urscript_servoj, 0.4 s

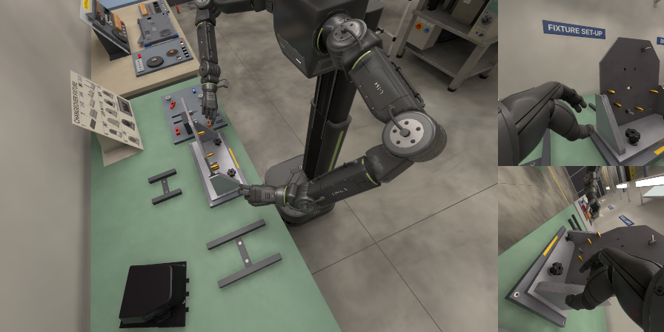R joints 83 50 -121 114 19 -10 28, 459 -82 1008, 39 15 -91, 11 97 21, 30, tips 13 10 104, 13 69 105, 5 37 62, -8 34 56, -18 33 50. L joints 61 83 -110 101 53 35 55, 446 313 1035, 30 -73 -62, -89 2 -46, 30, tips 12 -18 104, 20 -61 106, 5 -61 106, -8 -34 55, -18 -33 50. Torso joints 889. Base. Camera 522 691 1701, -14 -56 -82, -92 38 -11
servoj([1.4569, 0.8730, -2.1141, 1.9961, 0.3380, -0.1805, 0.4854]) # right
rq_move(159) # right
set_thumb([0.013, 0.010, 0.104]) # right
set_index([0.013, 0.069, 0.105]) # right
set_middle([0.005, 0.037, 0.062]) # right
set_ring([-0.008, 0.034, 0.056]) # right
set_little([-0.018, 0.033, 0.050]) # right
servoj([1.0719, 1.4491, -1.9220, 1.7630, 0.9281, 0.6154, 0.9564]) # left
rq_move(159) # left
set_thumb([0.012, -0.018, 0.104]) # left
set_index([0.020, -0.061, 0.106]) # left
set_middle([0.005, -0.061, 0.106]) # left
set_ring([-0.008, -0.034, 0.055]) # left
set_little([-0.018, -0.033, 0.050]) # left
set_torso([0.889])
set_base([0.000, 0.000, 0.0000])

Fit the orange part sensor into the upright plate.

servoj([1.8252, 0.6817, -2.6000, 1.8015, 0.1280, 0.2172, 0.9915]) # right
rq_move(160) # right
set_thumb([0.013, 0.011, 0.104]) # right
set_index([0.012, 0.069, 0.105]) # right
set_ring([-0.008, 0.035, 0.055]) # right
set_little([-0.017, 0.033, 0.050]) # right
servoj([1.0748, 1.4536, -1.9213, 1.7693, 0.9262, 0.6108, 0.9574]) # left
set_thumb([0.012, -0.017, 0.104]) # left
set_little([-0.017, -0.033, 0.050]) # left
set_torso([0.888])
set_base([0.000, 0.000, -0.0001])
